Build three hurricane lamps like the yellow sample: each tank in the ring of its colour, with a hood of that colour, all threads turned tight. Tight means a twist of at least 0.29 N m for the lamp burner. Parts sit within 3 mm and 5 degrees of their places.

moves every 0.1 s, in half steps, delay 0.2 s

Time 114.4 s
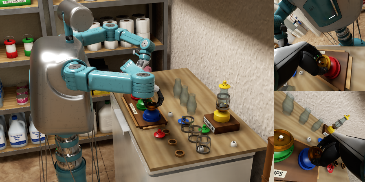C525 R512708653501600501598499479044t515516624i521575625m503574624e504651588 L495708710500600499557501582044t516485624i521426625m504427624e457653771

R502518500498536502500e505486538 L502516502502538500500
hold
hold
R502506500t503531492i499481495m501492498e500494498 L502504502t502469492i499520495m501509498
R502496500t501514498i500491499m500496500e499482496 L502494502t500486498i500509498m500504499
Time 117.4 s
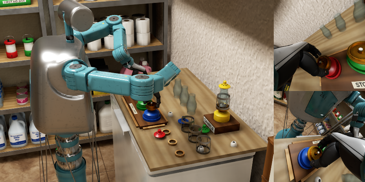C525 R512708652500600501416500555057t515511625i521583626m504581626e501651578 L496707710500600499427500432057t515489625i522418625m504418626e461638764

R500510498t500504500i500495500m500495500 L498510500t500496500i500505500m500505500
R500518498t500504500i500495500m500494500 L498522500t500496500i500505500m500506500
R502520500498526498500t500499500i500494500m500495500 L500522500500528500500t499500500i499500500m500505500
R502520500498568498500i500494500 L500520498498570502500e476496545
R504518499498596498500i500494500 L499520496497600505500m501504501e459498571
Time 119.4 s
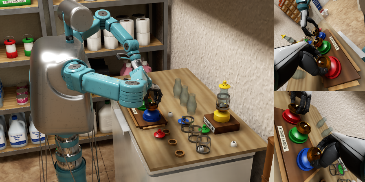C525 R513709653502600500575499567047t513510624i521571625m504573624e493650564 L495709709501600500462501593044t515485624i521426625m504427624e443639784

R498518498499594504500 L497520505503600504500
R498518500499602504500t505535492i499477493m500489498 L497520505503610504500
R498518500501604504500e543518606 L497520505502612502500e567524429
R498518500501604504500e536488609 L499520504502612502500e566514420
R498518502499598504500e525460603 L499520504502604502500e558508421
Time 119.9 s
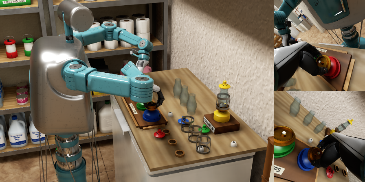C525 R513709652502600501600498492044t511513624i520572625m503571624e503653583 L495709710500600499546501589043t515485624i521426625m504427624e455653774

R496518503499564504500e513468567 L501518504502568502500
L500518502
hold
hold
R498506502t504527495i500482495m501492498e498494502 L500506502t502474495i499516497m500508499
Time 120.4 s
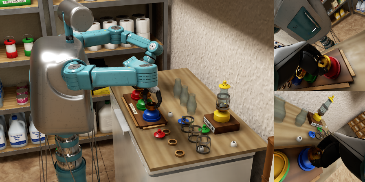C525 R513709652502600499585498448044t512513624i520572625m503571624e506646597 L495709710499600499583501556043t515485624i521426625m504427624e463653763

R498496502t501509499i500494499m500497499e498484500 L500494502t500491499i500505499m500503500
R498494502t500499500i500501500m500501500e498486500 L500490502t500501500i500499500m500499500
R498492502502494502500t499498500 L500490502500494498500t500502500i500499500
R498494502502460500500t499498500i500502500m500502500 L500494500500458498500t500502500i500498500m500498500
R500498502502422500500t500498500i500502500m500502500 L500498498502416498500t500502500i500498500m500498500e455494562
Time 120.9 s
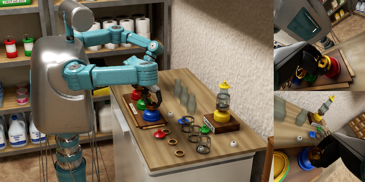C525 R513708653500600499586500449047t512511624i521574626m503573624e506644597 L495707711499600500582501558047t515487625i521425625m503425625e462652764

R498502500500400502500t500496500i500508500m500507500 L500502498500394500500t500504500i500494500m500495500
R498500500500396500500t502496500i500510500m500511500e466490399 L500502498500390500500t500505500i500492500m501491500e433486573
R498502500500396500500t502499500i500508500m501509501 L502502500498390500500t500503500m501491500
R498502500500400500500t503501500 L502500500498392498500t500501500m500495501e437466553
R498500498502412502500 L502500498498404498500m500499501e455450531
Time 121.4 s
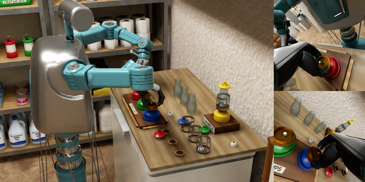C525 R512708653500600499598500520060t513507624i521583626m503582625e501642580 L495707710500600502518499598058t515491625i521418626m504418625e452650777

R500500498502424502500 L502500498498418498500t500499500
R500502500502432502500 L502500500500428500500m500501500
R500502500500436500500 L500502500498432500500e491450498
R500500500500438500500t500501500e489486488 L500500498498434500500
R500500498500438500500 L500500498500436500500
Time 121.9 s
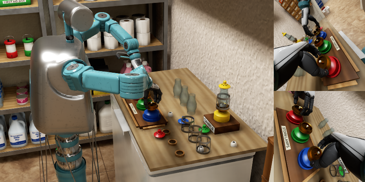C525 R512708653500600499555500584061t515508624i521584626m504585625e491642562 L495707710500600501439499579060t515491625i521416626m504415626e441636784

R500500498500436500500 L502500500500432500500
R502502500500434500500e507518505 L502502500500428500500
R500502502500430500500e515540511 L504500499500424498500
R498502498500420502500e520554518 L504500499500416498500
R497502496500406502500 L502500500500402500500
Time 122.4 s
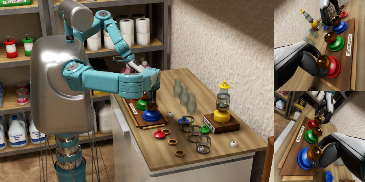C525 R512708653501600499506501600060t515509624i521584626m504585625e491641562 L495707710499600501406499535060t515491625i521416626m504415625e443636782

R500500498500398500500 L502502502500392500500e571502427
R500500500500396500500t500501500m500499500 L502502502500390500500m500501500
R500502500500396500500t500506500i500496500m500495500 L502502502502390500500t500495500i500505500m500505500e564512414
R500502498500396500500 L500502502502390502500e554504414
R502502498500422500500t500505500i500496500m500495500 L498502500502418502500i500505500m500505500e535486430
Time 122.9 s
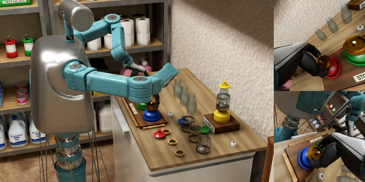C525 R512708652500600500428500570060t515510624i521584626m504584625e499651574 L496707710500600499415500448060t515491625i521416626m504416625e458638768

R502502500498462498500t500504500i500495500m500495500 L498502500502460500500t500496500i500505500m500505500
R500514500t500504500i500495500m500495500 L498516500t500501500i500505500m500505500
R500530500i500495500m500495500 L498536500i500505500m500505500
R502536500498526500500t500499500i500494500m500501500 L500540498498526502500i500506500m500505500
R504534499498568498500i500494500m500501501e480508443 L499538496497564505500i500506500m500503501
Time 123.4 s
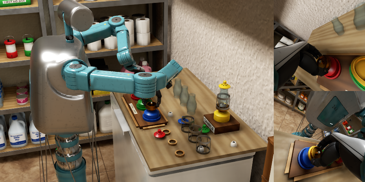C525 R511709652500600501405499531047t515514624i521576626m505576624e504652587 L496709711502600501448502414049t515488625i521425626m504424624e466638754

R506534499498598498500e467502415 L497536496497592507500
R505532497496608499500t500501500i500495500e460498412 L495536495498602509500i500506500
R505532497496606501500i500495500e460494424 L493536495500600508500m500502502
R505534497496602501500 L491536498500594508500i500506500m500503502
R507534495496594501500i500495500 L491536498500588508500i500507499
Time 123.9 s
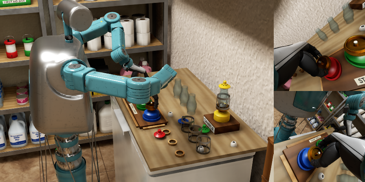C525 R511709653500600501455499589047t514512624i521574625m505574623e497651569 L497709710503600501404503471048t514490624i521427626m504426624e457634769

R505534493496586501500 L490538500500580508500
R503534493496580501500 L490538500500576508500i500502499m501503501
R503534493496578503500i500499500m499502502 L488538502500574510500e473496526
R503534493495580503500t501514499i500492499m499499501 L486538503500574510500i500501500e484474503
R501534494495580503500t503527496i500484496m499495500 L486538503502574510500i500499500e499460486
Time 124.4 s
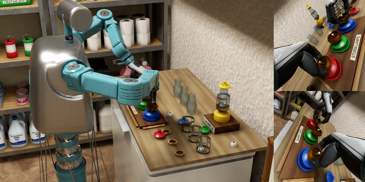C525 R512709654501600502523498597047t514512624i521574625m505574624e491647561 L497709709504600500406503535048t514490624i521427625m504427624e446634779

R501532496497570505500t503536492i499478494m500491499e513528516 L489538504502564510500m500503501e512454469
R501532496499554504500t504535492e514526520 L491538508502548508500e516472470
R501532496499546504500t504535492 L493536507502540508500t503489499i500505499m501501501e512516498
R501532496497544505500m500491499 L493536507504538507500t504477497i500513498m501505500e505564525
R502532498497544505500t505535491i499477494 L493536507504540507500t505465493i500520495m501508499e503588536
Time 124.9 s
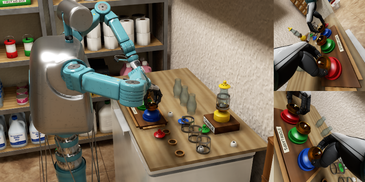C525 R512709653502600502575498566044t513514624i521573625m504573624e493650564 L496709709503600499441502581048t513489624i521427625m503426623e444623776

R501532496497544505500 L493536507504552507500t504465492i499521495m501509499e506610529
R501532496499550504500 L495536507504572507500t505466492i499522495m500509499e515622515
R502532498499554504500 L496536509503582505500t505465492
R502532498499556504500 L495536507503574505500
R502532498499558504500 L497536507505566503500
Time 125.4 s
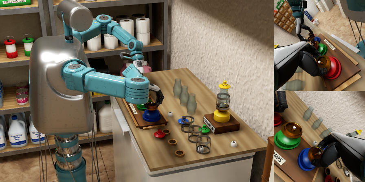C525 R512709653502600501596497529044t512514624i521573625m504573624e499651573 L495709709502600498489502599044t513486624i520426625m503427624e446646782

R501532496499560506500 L497536507505562503500
R501532496499560506500e520520559 L497536507505560503500e539520462
R499532496497560507500e518506562 L497538507507560503500e538514458
R499532496497560507500e516492562 L497538507507562503500e538516456
R499532494499562506500e513486556 L498538509504562501500e538518454
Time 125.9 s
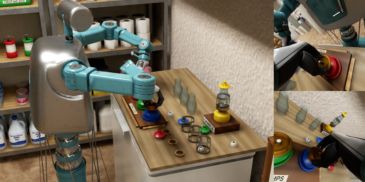C525 R513709653503600501598498478043t508514623i522572625m505573624e505653588 L495709709501600498541502591043t518485624i519426625m503428624e454651774

R497532495499550506500e509488545 L500538510504562501500e534516455
R497532496499528506500e505500524 L500538510506562501500e533514453
Re501510506 L500538508506552501500e527514460
L500538508504530499500
L500538510504512499500
